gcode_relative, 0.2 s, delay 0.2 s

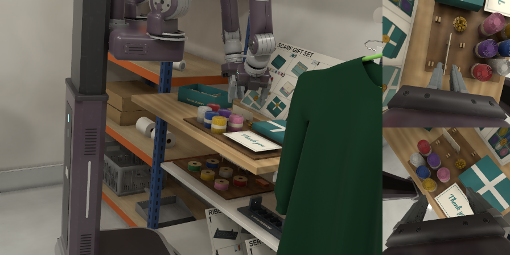R 310 -297 148, 13 48 -87, 97 -25 1, 94. L 408 -42 87, 7 -36 -93, -98 -21 0, 22. Base. Camera -484 -1800 568, 36 88 -30, 93 -35 10

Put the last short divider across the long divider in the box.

T2 G91 G1 X0.5 Y-3.6 Z-12.6 A-0.3 B-0.4 C0.0 S21.5
